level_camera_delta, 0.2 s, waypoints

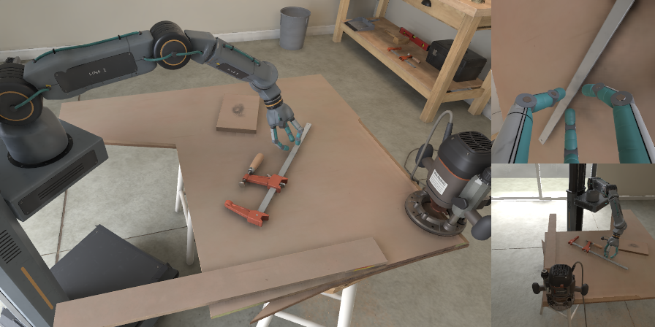R 182 750 941, 44 88 -19, -78 48 40, 35, tips 0 -22 147, 25 9 146, -26 9 146. Camera 1553, 2 67 74, 100 -3 0

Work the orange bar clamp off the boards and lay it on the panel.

R493474503504499509496t500500500i496502501m504503501
